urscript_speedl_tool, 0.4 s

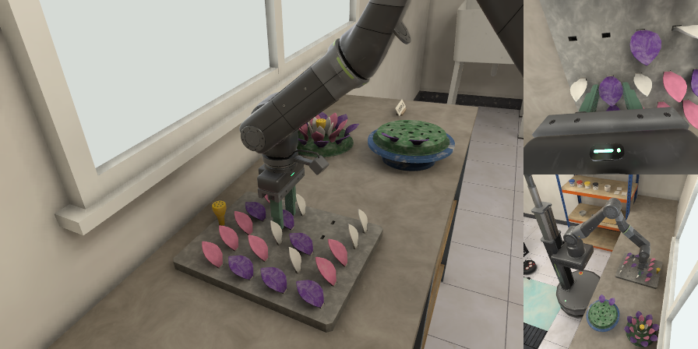R 6 500 687, 0 100 0, -52 0 -85, 43. Base. Camera 547, -4 50 87, 100 8 0

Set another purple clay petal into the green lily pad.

speedl(in_tool([0.000, -0.001, -0.088, 0.00, 0.00, 0.00]), a=5)
rq_move(170)
set_base([0.000, 0.000, 0.000])
